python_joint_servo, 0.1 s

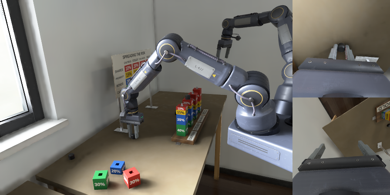R joints 10 30 10 62 -24 79 -8, 578 -329 325, 17 2 -99, -11 99 0, 110. L joints 28 50 -5 73 -18 48 -80, 507 469 18, 0 0 -100, 86 50 0, 25. Torso joints 535. Base. Camera -318 910 493, 80 -52 -29, -56 -83 -6
right.servo_j([0.169, 0.517, 0.168, 1.075, -0.414, 1.374, -0.131])
right.gripper.move(0.110)
left.servo_j([0.489, 0.865, -0.088, 1.281, -0.312, 0.840, -1.390])
left.gripper.move(0.025)
torso.move(0.535)
base.move(0.000, 0.000, 0.000)

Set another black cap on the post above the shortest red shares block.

right.servo_j([0.169, 0.517, 0.168, 1.077, -0.414, 1.374, -0.131])
left.servo_j([0.444, 0.770, -0.109, 1.342, -0.295, 0.879, -1.298])
left.gripper.move(0.014)
